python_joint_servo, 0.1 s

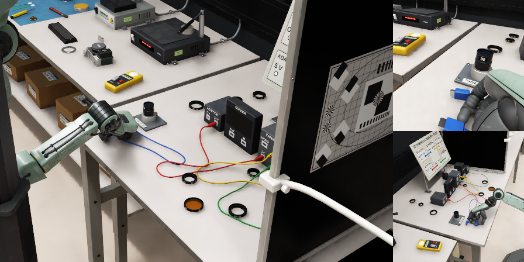R joints 42 -11 121 27 -73 8, 476 -171 -2, 31 39 -87, 78 -63 0, 6, tips 23 37 128, 24 72 130, 8 52 81, -13 49 72. Torso joints 715. Base. Camera -1091 -648 1098, 83 10 -55, 15 -99 5
arm.servo_j([0.732, -0.186, 2.117, 0.466, -1.272, 0.141])
arm.gripper.move(0.006)
arm.move_thumb(0.023, 0.037, 0.128)
arm.move_index(0.024, 0.072, 0.130)
arm.move_middle(0.008, 0.052, 0.081)
arm.move_ring(-0.013, 0.049, 0.072)
torso.move(0.715)
base.move(0.000, 0.000, 0.000)

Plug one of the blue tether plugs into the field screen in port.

arm.servo_j([0.732, -0.185, 2.123, 0.465, -1.279, 0.144])
arm.gripper.move(0.000)
arm.move_thumb(0.023, 0.045, 0.125)
arm.move_index(0.025, 0.065, 0.127)
arm.move_middle(0.008, 0.052, 0.078)
arm.move_ring(-0.013, 0.049, 0.070)
